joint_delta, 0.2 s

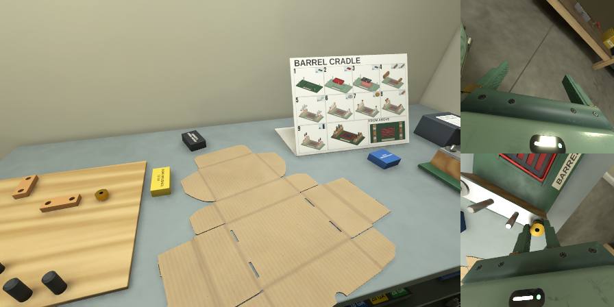R joints 117 83 -83 51 -150 133 -33, 401 -728 939, 0 0 -100, -76 -65 0, 27. L joints -1 26 -46 35 78 -77 45, -113 357 383, -86 -8 -51, -27 91 31, 110. Torso joints 185. Base. Head -14 34. Camera 224 -22 1235, 80 -20 -56, -25 -97 0

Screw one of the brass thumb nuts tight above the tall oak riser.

R486499515499495503765492 L502497500492500502495500 T501 B500500500
